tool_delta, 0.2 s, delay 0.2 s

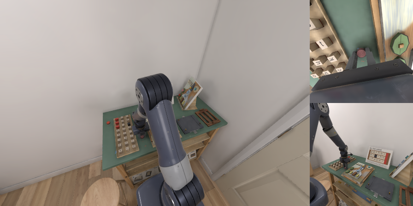R -95 688 421, 0 100 0, 94 0 35, 27. Base. Camera 702, 0 65 76, 100 0 0

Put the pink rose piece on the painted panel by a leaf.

R502513456500500500473 B500500500
